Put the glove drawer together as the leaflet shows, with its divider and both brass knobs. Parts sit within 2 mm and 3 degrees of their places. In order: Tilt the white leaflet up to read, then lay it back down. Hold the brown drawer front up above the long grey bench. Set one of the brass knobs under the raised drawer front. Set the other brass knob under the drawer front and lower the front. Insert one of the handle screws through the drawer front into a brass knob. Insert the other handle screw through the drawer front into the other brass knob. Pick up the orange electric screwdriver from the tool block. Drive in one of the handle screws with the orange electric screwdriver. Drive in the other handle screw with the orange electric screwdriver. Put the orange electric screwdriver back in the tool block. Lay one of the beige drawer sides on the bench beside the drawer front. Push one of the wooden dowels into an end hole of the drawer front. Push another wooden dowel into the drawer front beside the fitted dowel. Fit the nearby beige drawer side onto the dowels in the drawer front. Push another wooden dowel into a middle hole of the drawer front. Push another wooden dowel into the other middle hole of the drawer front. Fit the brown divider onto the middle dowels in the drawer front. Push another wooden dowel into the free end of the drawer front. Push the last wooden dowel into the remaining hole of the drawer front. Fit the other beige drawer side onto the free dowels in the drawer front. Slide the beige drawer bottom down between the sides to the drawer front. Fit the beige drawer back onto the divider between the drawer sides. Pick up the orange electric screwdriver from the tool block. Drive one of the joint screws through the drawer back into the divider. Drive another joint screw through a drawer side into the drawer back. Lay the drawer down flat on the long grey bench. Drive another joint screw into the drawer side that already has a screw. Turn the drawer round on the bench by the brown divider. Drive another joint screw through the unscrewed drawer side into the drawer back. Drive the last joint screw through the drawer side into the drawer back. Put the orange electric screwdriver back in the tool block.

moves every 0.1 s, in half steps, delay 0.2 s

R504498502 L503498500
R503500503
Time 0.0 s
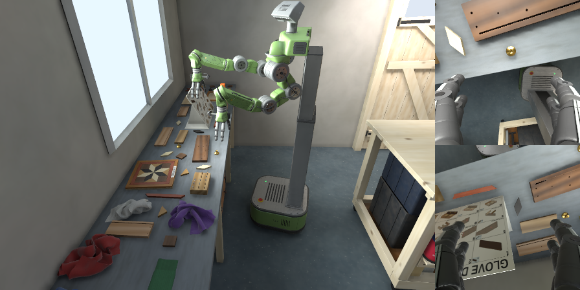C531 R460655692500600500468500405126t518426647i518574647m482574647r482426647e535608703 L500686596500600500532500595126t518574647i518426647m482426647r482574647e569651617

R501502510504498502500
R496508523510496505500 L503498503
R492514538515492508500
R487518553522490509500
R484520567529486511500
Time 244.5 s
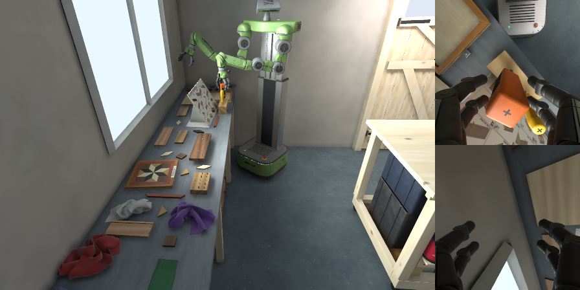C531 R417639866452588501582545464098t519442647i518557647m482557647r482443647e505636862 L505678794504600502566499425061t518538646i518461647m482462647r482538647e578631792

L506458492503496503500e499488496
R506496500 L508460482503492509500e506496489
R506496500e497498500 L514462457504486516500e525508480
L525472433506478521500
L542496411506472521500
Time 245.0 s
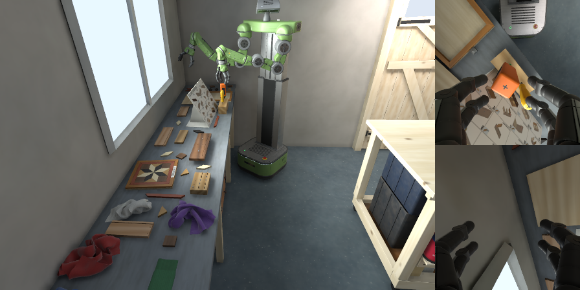C531 R417639866452588502582545464100t519442647i518558647m482558647r482443646e504636862 L505665793501600503568502427060t518538646i518462647m482462647r482538647e578625791

L557524400502470517500
L567550402498472510500
L571564412496476501500
L572572419496476493500
L570576423498476489500
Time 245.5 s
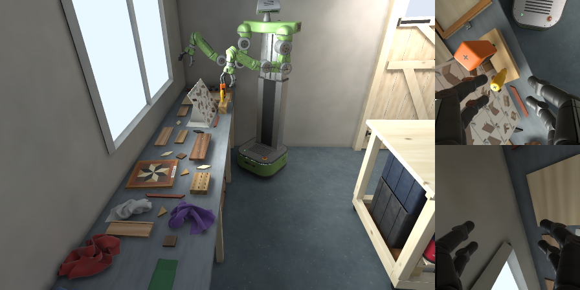C531 R418639865452588502582545464100t519442647i518558647m482558647r482443646e505636862 L515666770484599505581516444060t518538646i518462647m482462647r482538647e594637784

L567582426498478486500
L567586429499478484500
L564582434499480484500
L558574442500482486500
L547558456499486490500
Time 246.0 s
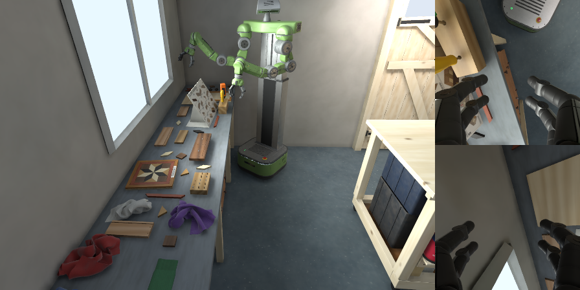C531 R417639866452588502582545464100t519442647i518558647m482558647r482443646e504636862 L533687750492600501592507462060t518538646i518462647m482462647r482538647e605647781

L535542470499490493500
L519522485
L509506495499498499500
hold
hold
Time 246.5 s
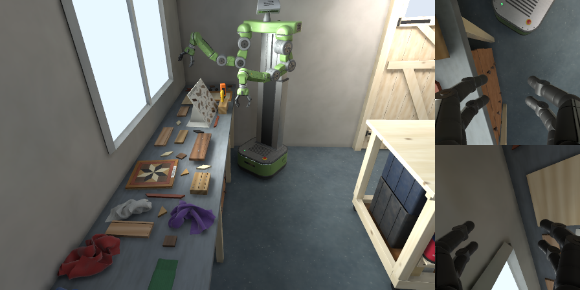C531 R417639865452588502582545464100t519442647i518558647m482558647r482443646e504636862 L543701740501600501596500473060t518538646i518462647m482462647r482538647e607652779

B499500501
B494496510
B486490527
B476482546
B469477558
